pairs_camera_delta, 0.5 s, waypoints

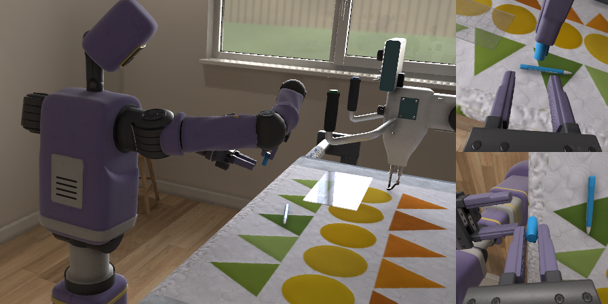R 108 3 1284, -31 87 39, 91 39 -14, 12. L 61 33 1308, 91 39 -12, -20 19 -96, 34. Camera 1437, 5 -96 -29

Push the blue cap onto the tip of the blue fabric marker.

R: position x=-17 y=-2 z=+9 rotation rx=+0.3 ry=-0.4 rz=+0.6 grip=-12 | L: position x=+2 y=+0 z=-1 rotation rx=+0.1 ry=+0.6 rz=-0.4
